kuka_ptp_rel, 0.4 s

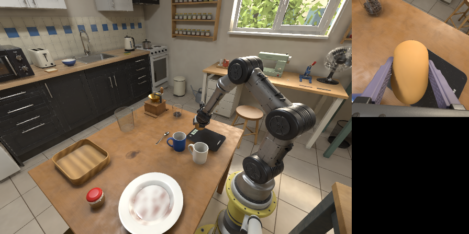R joints 28 -4 58 99 -118 25 -34, 356 -287 118, 34 -60 -73, -87 -49 0, 60. Camera 50 427 676, 47 -69 -55, -83 -56 0

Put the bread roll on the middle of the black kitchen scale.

PTP_REL {A1 7.86, A2 -5.40, A3 15.61, A4 -7.07, A5 -19.06, A6 -1.89, A7 11.74}
GRIP(60.1)
